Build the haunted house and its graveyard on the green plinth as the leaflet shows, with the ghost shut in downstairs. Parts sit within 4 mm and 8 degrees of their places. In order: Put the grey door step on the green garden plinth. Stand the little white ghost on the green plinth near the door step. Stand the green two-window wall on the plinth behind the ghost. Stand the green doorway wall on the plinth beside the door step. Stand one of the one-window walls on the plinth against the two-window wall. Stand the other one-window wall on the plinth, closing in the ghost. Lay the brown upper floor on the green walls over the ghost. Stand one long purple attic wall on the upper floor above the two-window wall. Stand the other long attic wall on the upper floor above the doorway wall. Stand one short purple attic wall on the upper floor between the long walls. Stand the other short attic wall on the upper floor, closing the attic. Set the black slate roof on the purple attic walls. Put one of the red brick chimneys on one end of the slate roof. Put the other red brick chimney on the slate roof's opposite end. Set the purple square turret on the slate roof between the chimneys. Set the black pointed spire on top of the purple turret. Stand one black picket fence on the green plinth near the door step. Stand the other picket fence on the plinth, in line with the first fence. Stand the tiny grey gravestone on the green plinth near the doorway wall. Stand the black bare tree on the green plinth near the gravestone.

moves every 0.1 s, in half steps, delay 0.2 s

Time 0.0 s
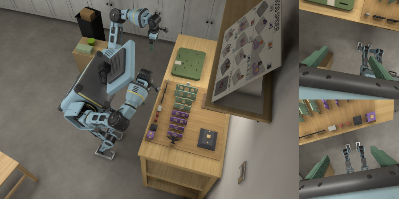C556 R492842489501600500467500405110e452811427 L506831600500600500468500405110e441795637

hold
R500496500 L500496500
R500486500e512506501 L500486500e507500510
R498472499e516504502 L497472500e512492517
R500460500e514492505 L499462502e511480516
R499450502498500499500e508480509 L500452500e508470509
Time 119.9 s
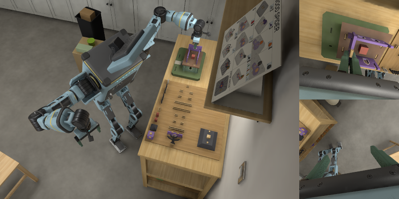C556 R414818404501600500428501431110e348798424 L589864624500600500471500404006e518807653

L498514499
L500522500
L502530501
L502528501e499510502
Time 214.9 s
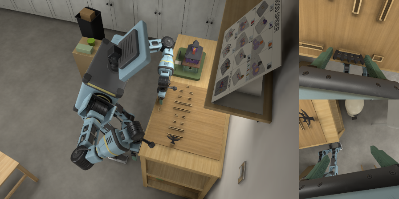C556 R481818387501600500474501403110e414799370 L522904527501600500471501404084e528834602

L500500500500500500460
L500500500500500500490
L500500500500500500490
L500500500500500500490
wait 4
L500488500e503486500
L502474501
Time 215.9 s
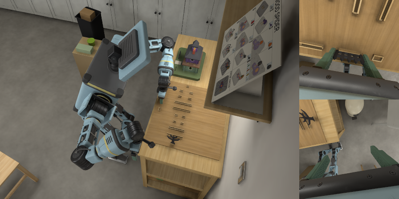C556 R481818387501600500474501403110e414799370 L522904527501600500471500404071e528834602

L502458504
L504450508
L511446523
L516450542
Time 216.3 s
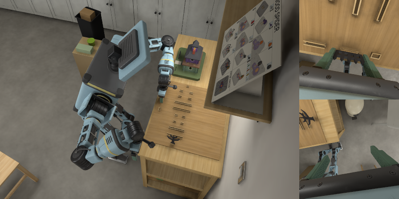C556 R481818387501600500474501403110e414799370 L523899527501600500471500404071e528831603

L525460563
L532472581
L536484592e448480581
L537494595e443484577
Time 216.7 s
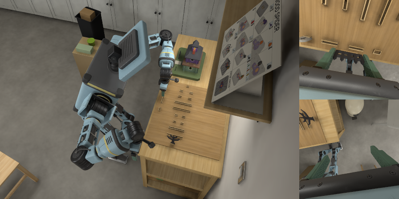C556 R481818387501600500474501403110e414799370 L526888536501600500471500404071e525825613

L538500596e439490572
L538504596e439496562
L538506596e441498553
L538508596e443496547
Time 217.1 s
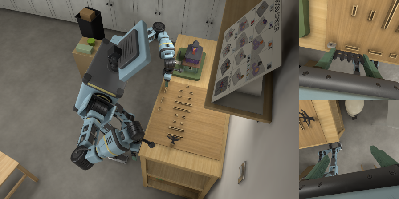C556 R481818387501600500474501403110e414799370 L534886556501600500471500404071e512822630

L537508597
L538508596
L538510596
L536514592
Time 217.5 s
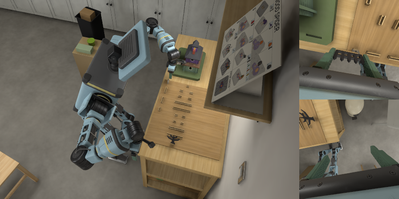C556 R481818387501600500474501403110e414799370 L542888578500600500471500404071e499821641

L530522580
L525526563
L516528539
L508526519
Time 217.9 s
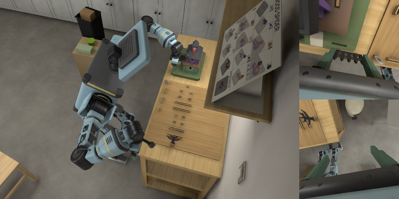C556 R481818387501600500474501403110e414799370 L549891597500600500471500404071e491821646

L504516505502500501500
hold
L500500500
hold
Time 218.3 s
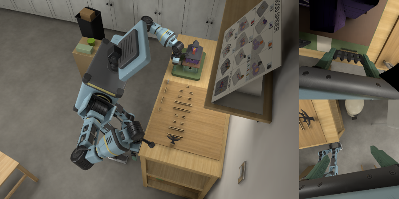C556 R481818387501600500474501403110e414799370 L552896603500600500471500404071e491822646

hold
L500506500
L502512501
L502514501
L500514500
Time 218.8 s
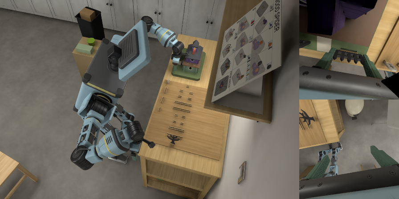C556 R481818387501600500474501403110e414799370 L552896603499600500471500404071e491822646

L498514499
L500514500
L500514500
L500510500
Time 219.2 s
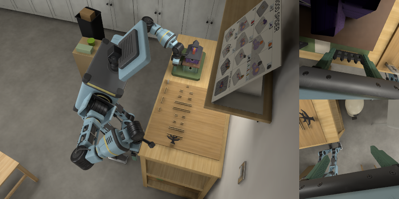C556 R481818387501600500474501403110e414799370 L552899603499600500471500404071e491823646

hold
hold
L500506500
L500504500
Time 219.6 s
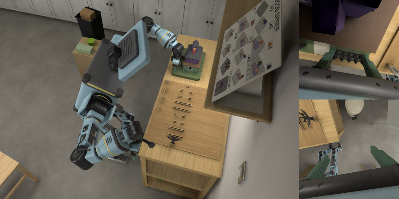C556 R481818387501600500474501403110e414799370 L552901603500600500471500404071e491823646

hold
hold
L500500500
hold
hold
hold
L500500500500500500513
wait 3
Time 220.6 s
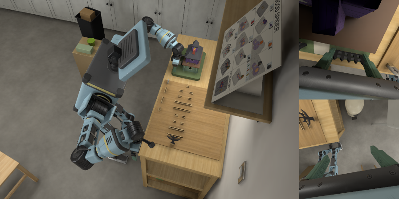C556 R481818387501600500474501403110e414799370 L552901603500600500471500404079e491823646

L500496500
L500486500
L500470500
L501452498
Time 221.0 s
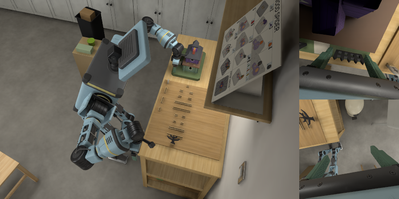C556 R481818387501600500474501403110e414799370 L552900603499600500471500404084e491823646

L498442499
L489442494500502500500
L478450489500510500500
L471466486500524500500
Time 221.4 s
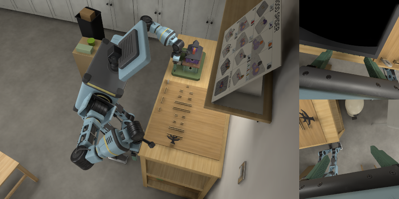C556 R481818387501600500474501403110e414799370 L551889603500600500471500404084e490821647

L469482485500534500500
L468492486500536500500
L468498486502536501500
L468500483500538500500
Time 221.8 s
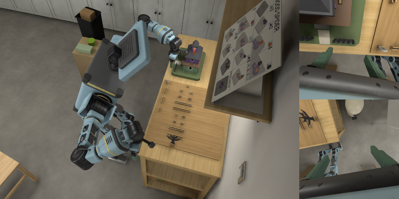C556 R481818387501600500474501403110e414799370 L545883600500600500453500412084e486820648

L469502482499538502500
L472502481499536502500
L474504478500538500500
L475504477500538500500
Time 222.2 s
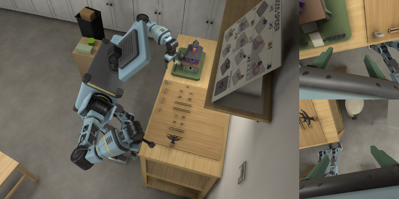C556 R481818387501600500474501403110e414799370 L538883596500600500430500428084e483820650

L479502475500536500500
L484502471500536500500
L488504469499538502500
L492504467499538502500
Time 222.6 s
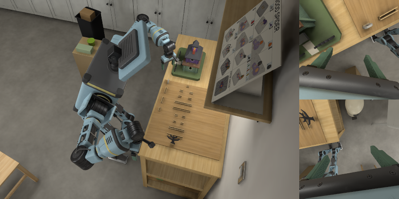C556 R481818387501600500474501403110e414799370 L534883591500600501413501450084e484820649

L496504465500538500460
L501502466500536500460
L503502465500536500460e531500485
L505504466498538499460e530498483
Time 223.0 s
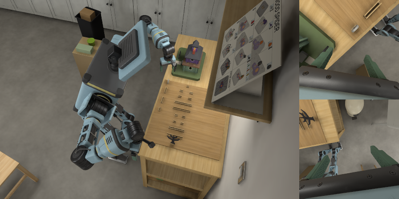C556 R481818387501600500474501403110e414799370 L532884583500600501403500477078e488821647

L507504468498538499474
L507506468500536500500
L508510466500536500500
L508518466500534500500
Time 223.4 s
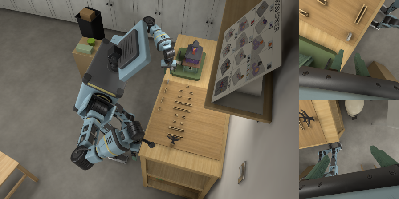C556 R481818387501600500474501403110e414799370 L533885576500600500400500506030e495821644

L505526469499528502500
L503530480
L502528491498504499500
hold
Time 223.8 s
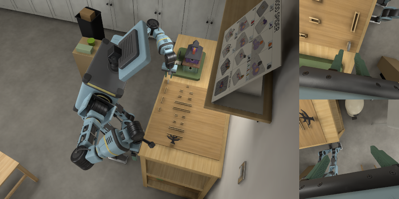C556 R481818387501600500474501403110e414799370 L535890569499600500404499528030e502823639

L501504498
hold
L500500500
L499504502
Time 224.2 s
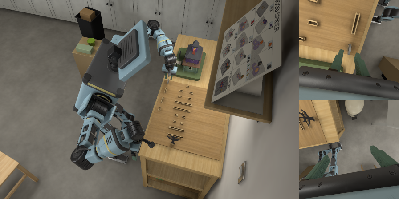C556 R481818387501600500474501403110e414799370 L535892568500600500404500529030e503824638

L499514502
L499526502
L499538502
L500542500
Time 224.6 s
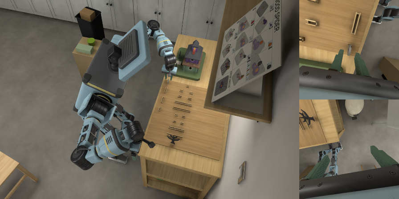C556 R481818387501600500474501403110e414799370 L535895569500600500404500529030e503825638

L497536500
L499524502
hold
L501502498
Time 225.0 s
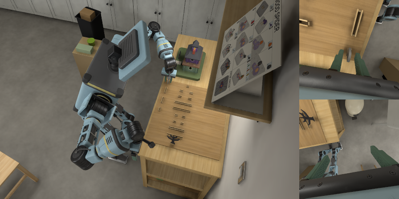C556 R481818387501600500474501403110e414799370 L535903569500600500404500529030e504828637

L501500498500500500469
hold
hold
hold
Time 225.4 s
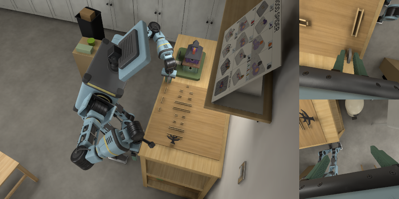C556 R481818387501600500474501403110e414799370 L535903569500600500404500528016e504828637

hold
hold
L500488500
L500474500
L501460506
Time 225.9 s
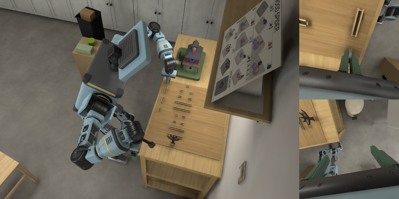C556 R481818387501600500474501403110e414799370 L535903569500600500404500529005e504828637

L504454515e488474513
L513452537
L519454559
L524458578
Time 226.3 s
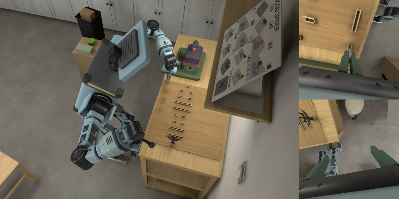C556 R481818387501600500474501403110e414799370 L536894571500600500404500529005e502825639

L530464590501500498500
L531470595
L530474597
L532474598
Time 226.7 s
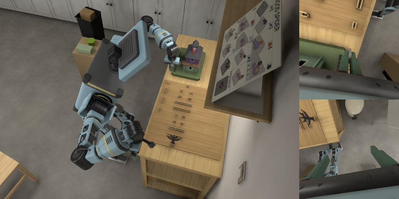C556 R481818387501600500474501403110e414799370 L541885589500600500404500529005e492821646

L533476597
L536478596503500500500
L538478596
L542476594
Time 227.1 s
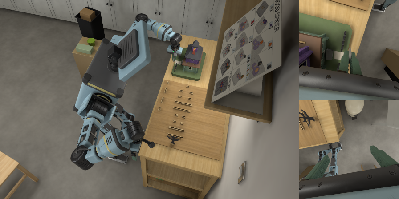C556 R481818387501600500474501403110e414799370 L548880610500600500404500529005e482819650

L549476591
L557478585
L566478579
L572482568503500500500
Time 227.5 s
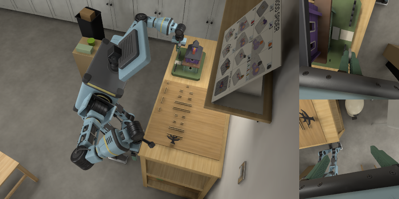C556 R481818387501600500474501403110e414799370 L557875630500600500404500529005e482819650

L574488555e564494468
L568506543
L557522535
L544552525
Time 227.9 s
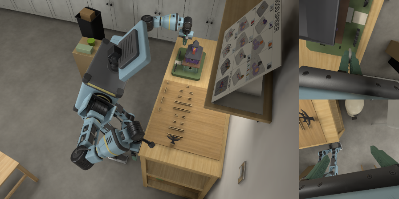C556 R481818387501600500474501403110e414799370 L572871644499600500404499529005e493819645

L536572519
L523580512
L512576507
L504560501
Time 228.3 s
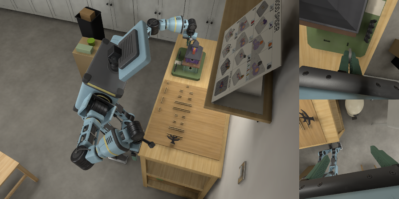C556 R481818387501600500474501403110e414799370 L580883650499600500404499529005e504821638

L501540498
L500520500
hold
hold
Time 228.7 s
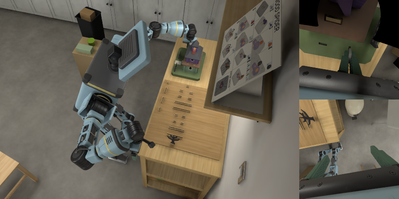C556 R481818387501600500474501403110e414799370 L581895650499600500404499529005e507826635

hold
L500506497
L498512493497500500500
L498516493
L500514497
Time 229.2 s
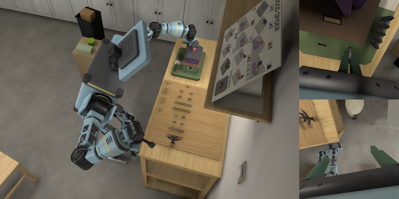C556 R481818387501600500474501403110e414799370 L581896650500600500404500529005e507827635

L500514500
L500514500
L500514500
L500510500
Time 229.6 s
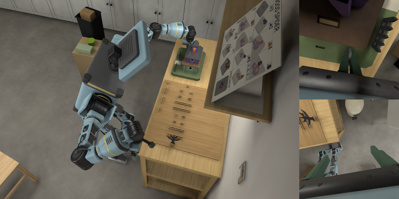C556 R481818387501600500474501403110e414799370 L581899649499600499404500529005e507828634

L500506500
hold
hold
L500504500
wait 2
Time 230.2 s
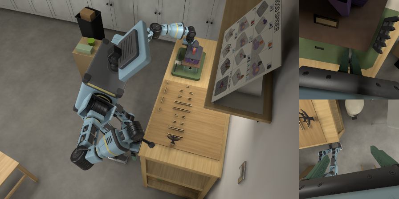C556 R481818387501600500474501403110e414799370 L581900649500600499404500529005e507829634

L500500500
hold
hold
hold
L500500500500500500523
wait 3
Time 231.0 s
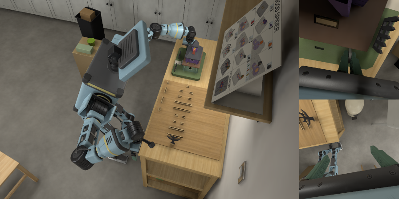C556 R481818387501600500474501403110e414799370 L581900649499600499404500529014e507828634

L500496500
L500486500
L500470500
L501454498
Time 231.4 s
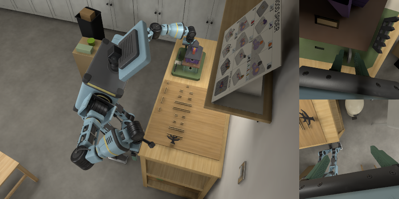C556 R481818387501600500474501403110e414799370 L581899649499600499404500529028e507828634

L501436498
L501416498
L498404499
L492400494
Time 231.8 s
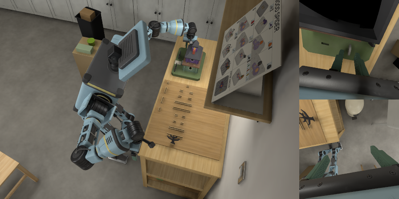C556 R481818387501600500474501403110e414799370 L581888649500600499404500529028e506825636

L481402486500496500500
L469414477500490500500
L457432468502486501500
L443454455499480502500
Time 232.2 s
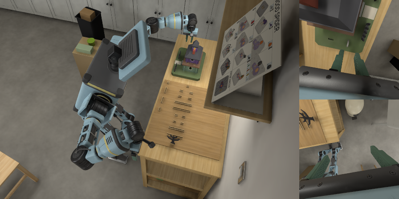C556 R481818387501600500474501403110e414799370 L578866647500600499404500527028e502819639

L429474448499476502500
L420494440499474502500
L416510435499474502500
L419522428496474502500
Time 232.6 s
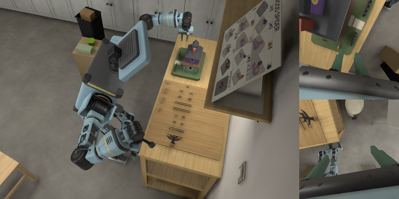C556 R481818387501600500474501403110e414799370 L565857637500600500401500511028e491817646

L430526420496472502500
L447530413499472502500
L466532408499474502500
L490532403498474503500
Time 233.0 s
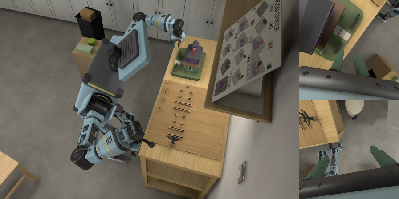C556 R481818387501600500474501403110e414799370 L549861622500600500400500491028e479817651

L515530402498474503500
L536528405499474502500e578502466
L550528410499472502500e582498456
L560526415498472499500
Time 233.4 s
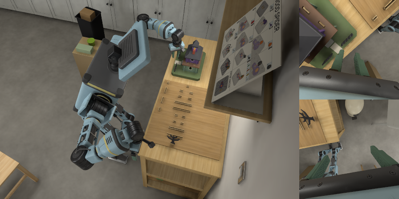C556 R481818387501600500474500403110e414799370 L549868601499600500404499472028e486818648

L560532420498474499500
L560540422500476500500
L554548431500478500500
L542554444500486500500
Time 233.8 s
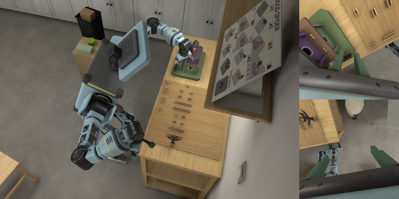C556 R481818387501600500474500403110e414799370 L562874583500600500412499453028e504819638

L530554463498492499500
L514546481
L505532494
hold
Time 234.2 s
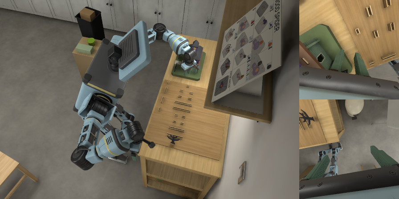C556 R481818387501600500474501403110e414799370 L571885572499600499417499444028e515823626

hold
L500500500
hold
B500500497
B500502487
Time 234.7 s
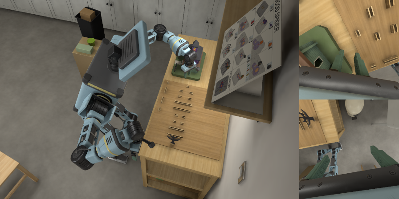C556 R481818387501600500474501403110e414799370 L571888571500600499417499444028e516825626

B500504471
B500506455
B500507443
B501508436
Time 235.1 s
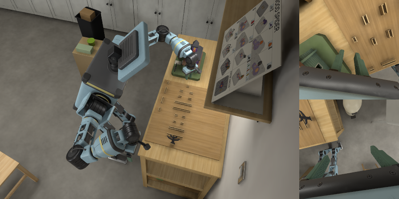C556 R473818385501600500468501405110e408799371 L574888564499600499414499449028e521825622

B501508433
B500508435
B500507442
B500506454
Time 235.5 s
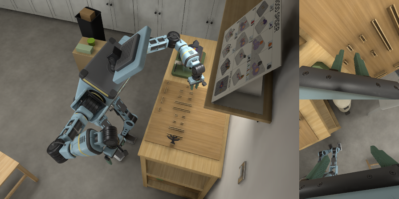C556 R449818381501600500450501413110e383799379 L582888536499600499406499467028e540825605

B500504468
B500502485
hold
hold
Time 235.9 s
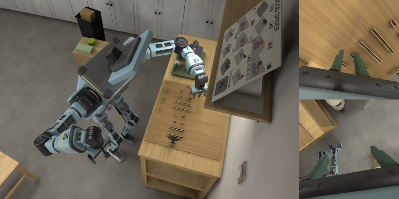C556 R432818381501600500440501420110e364799389 L584888518499600500402499479028e553825590

Re496490502 L492496487e500488490 B500500499
L483490472500496500500
L475484454500490500500
L464486441502482501500
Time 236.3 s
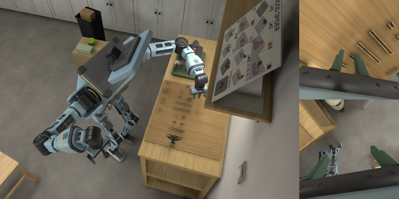C556 R432818381501600499440500420110e363798389 L583887516500600499402499479028e553824588

L459472425500472500500
L454472418500466500500
L450472416500464500500e510490430
L453472415500464500500e508486426
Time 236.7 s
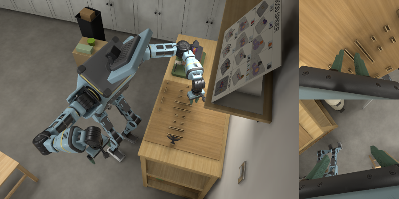C556 R432818381501600500440500420110e363798389 L575883502499600500407499463028e555823579

L453470415502464501500
L452472417502464501500
L452470417500464500500
L452472417500462500500
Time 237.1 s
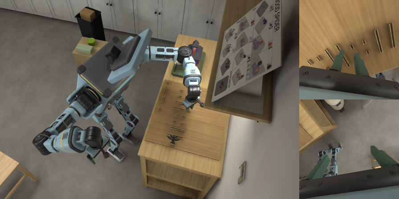C556 R432818381501600500440500420110e363798389 L565877484499600500421500439028e557821563

L452472414500462500500e485484416
L453472415500464500500e480480416
L453472415500464500500
L452474417500464500500
